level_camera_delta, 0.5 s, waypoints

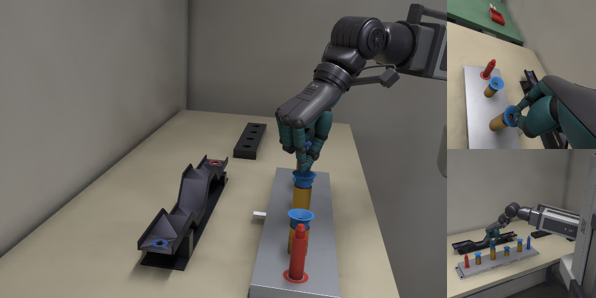R 144 256 707, 2 100 1, -85 2 -53, 0, tips 16 43 121, 21 55 121, 7 33 70, -8 29 64, -17 31 56. Base. Camera 1214, 1 32 95, 100 -4 0

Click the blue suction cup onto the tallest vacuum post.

R500506500t500501499i500497499m500500500r500500498l501500501 B500500500
